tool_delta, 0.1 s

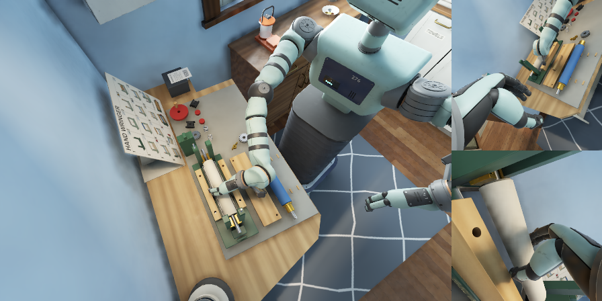R -68 803 248, -40 86 33, -85 -22 -47, 53, tips 13 9 104, 18 75 105, 4 74 105. L 360 560 121, 0 100 0, 100 0 4, 41, tips 13 -12 105, 18 -66 106, 3 -65 105. Base. Camera 875, -5 89 45, 100 6 0

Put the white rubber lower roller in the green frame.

R499500497500500500499t500498500i500497500m500498500 L500500500500500500501t500500500i500499500m500500500 B500500500
